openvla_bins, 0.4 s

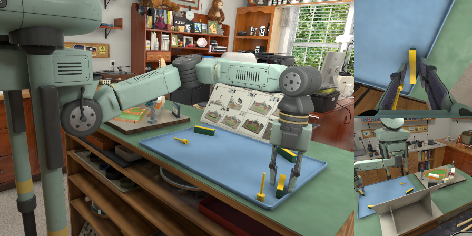R 262 154 657, -5 96 27, 89 17 -42, 30. Base. Camera 349, 5 -96 -27

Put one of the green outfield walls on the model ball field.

128 128 128 128 128 128 18 128 128 128
